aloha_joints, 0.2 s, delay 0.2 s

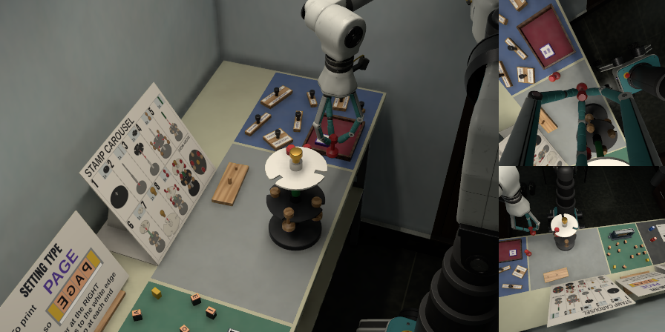R joints 89 68 -94 127 -97 84 115, 369 -229 160, 1 0 -100, -57 82 0, 18, tips 0 -15 199, 13 8 199, -13 7 199. Torso joints 307. Base. Camera 74 830 1140, 31 -64 -70, -92 -40 -4
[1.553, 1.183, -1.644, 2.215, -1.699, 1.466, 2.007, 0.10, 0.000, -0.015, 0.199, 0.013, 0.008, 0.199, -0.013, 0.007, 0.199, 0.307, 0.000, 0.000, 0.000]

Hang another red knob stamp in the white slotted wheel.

[1.672, 0.909, -1.579, 2.333, -1.544, 1.572, 2.357, 0.02, 0.000, -0.006, 0.196, 0.000, 0.000, 0.194, -0.001, 0.000, 0.194, 0.307, 0.000, 0.000, 0.000]
